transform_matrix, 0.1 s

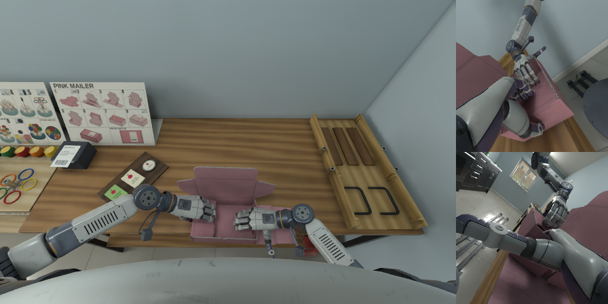R 294 -69 777, 3 48 -88, 2 88 48, 69, tips 122 1 31, 21 84 125, 4 85 125, -12 85 122, -29 92 108. L 310 99 841, -1 -21 -98, 4 98 -21, 61, tips 15 -8 124, 21 -85 125, 4 -85 125, -12 -85 122, -28 -87 110. Base. Head 0 54. Camera 121 0 1526, 58 0 -81, 0 -100 0
right matrix: -0.999 0.021 0.026 0.294 0.031 0.876 0.482 -0.069 -0.013 0.482 -0.876 0.777; gripper: 0.069; thumb: 0.122 0.001 0.031; index: 0.021 0.084 0.125; middle: 0.004 0.085 0.125; ring: -0.012 0.085 0.122; little: -0.029 0.092 0.108
left matrix: -0.999 0.038 -0.010 0.310 0.039 0.976 -0.214 0.099 0.002 -0.214 -0.977 0.841; gripper: 0.061; thumb: 0.015 -0.008 0.124; index: 0.021 -0.085 0.125; middle: 0.004 -0.085 0.125; ring: -0.012 -0.085 0.122; little: -0.028 -0.087 0.110
base: 0.000 0.000 0.000
head: -0.001 0.951

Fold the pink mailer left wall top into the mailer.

right matrix: -1.000 0.023 0.011 0.292 0.025 0.883 0.469 -0.070 0.001 0.469 -0.883 0.770; gripper: 0.065; thumb: 0.122 0.000 0.031; index: 0.020 0.084 0.125; middle: 0.004 0.077 0.124; little: -0.029 0.093 0.108
left matrix: -0.999 0.040 -0.001 0.311 0.039 0.990 -0.137 0.096 -0.004 -0.137 -0.991 0.833; little: -0.027 -0.087 0.110
head: -0.004 0.950
